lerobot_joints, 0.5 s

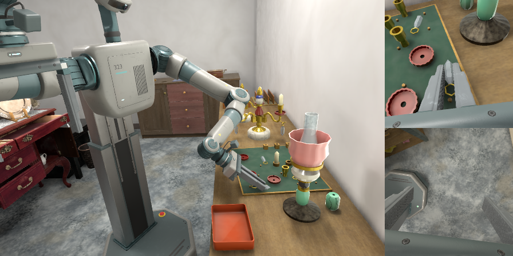R joints 106 76 -76 112 -74 116 -140, 454 -480 441, 0 0 -100, 0 -100 0, 128. L joints 60 21 -102 101 10 -98 116, 648 128 26, 71 33 -62, 42 -91 -1, 15. Torso joints 789. Base. Camera 928 -608 594, -59 72 -37, 79 60 -9
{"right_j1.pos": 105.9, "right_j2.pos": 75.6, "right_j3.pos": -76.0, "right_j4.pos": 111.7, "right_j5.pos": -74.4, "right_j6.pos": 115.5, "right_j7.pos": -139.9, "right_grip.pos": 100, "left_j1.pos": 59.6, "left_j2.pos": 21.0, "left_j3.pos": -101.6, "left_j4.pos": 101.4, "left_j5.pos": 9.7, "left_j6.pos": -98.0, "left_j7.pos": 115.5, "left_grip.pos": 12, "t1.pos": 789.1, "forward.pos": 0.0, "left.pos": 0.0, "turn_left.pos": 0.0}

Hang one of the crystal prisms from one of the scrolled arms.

{"right_j1.pos": 105.9, "right_j2.pos": 75.7, "right_j3.pos": -76.1, "right_j4.pos": 111.7, "right_j5.pos": -74.4, "right_j6.pos": 115.4, "right_j7.pos": -139.9, "right_grip.pos": 100, "left_j1.pos": 63.6, "left_j2.pos": 24.3, "left_j3.pos": -98.7, "left_j4.pos": 107.5, "left_j5.pos": 13.9, "left_j6.pos": -100.5, "left_j7.pos": 112.5, "left_grip.pos": 0, "t1.pos": 789.7, "forward.pos": 0.0, "left.pos": 0.0, "turn_left.pos": 0.0}
